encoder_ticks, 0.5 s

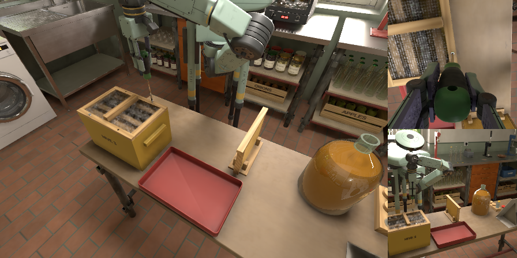R joints -23 124 55 105 45 107 -158, 455 -255 369, -2 -2 -100, -83 56 0, 31. Torso joints 601. Base. Camera 1078 -5 686, -70 -9 -71, -12 99 -1
1792,3461,2669,3246,2555,3264,252,31,601,0,0,2048

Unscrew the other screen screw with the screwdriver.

1733,3447,2639,3261,2565,3330,275,15,600,0,0,2048
